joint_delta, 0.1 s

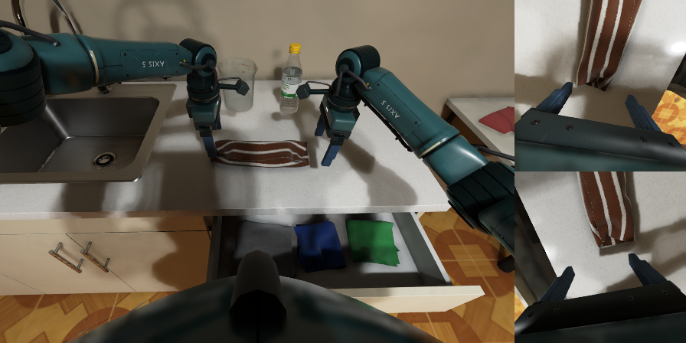R joints 61 22 -47 71 -122 102 -56, 568 -165 989, 2 11 -99, 100 0 2, 99. L joints 97 14 -117 57 -69 70 -52, 598 112 988, 3 -3 -100, -100 1 -3, 97. Torso joints 477. Base. Head 0 48. Camera 108 0 1403, 67 0 -74, 0 -100 0

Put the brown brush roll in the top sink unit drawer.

R550432463377471480473500 L476461505409509529455503 B500500500 E500500
